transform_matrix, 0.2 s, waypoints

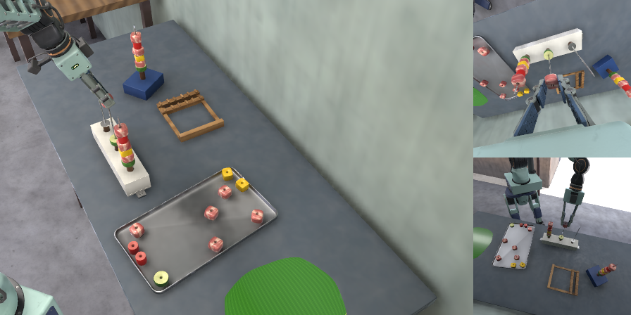R 607 76 245, 27 -24 -93, 65 76 -1, 28. Base. Camera -187 -550 1042, 65 22 -73, 33 -95 1
matrix: -0.713 0.645 0.274 0.607 0.597 0.764 -0.245 0.076 -0.367 -0.011 -0.930 0.245; gripper: 0.028
base: 0.000 0.000 0.000

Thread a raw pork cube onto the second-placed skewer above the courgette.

matrix: -0.713 0.645 0.275 0.607 0.597 0.764 -0.244 0.076 -0.367 -0.010 -0.930 0.206; gripper: 0.024
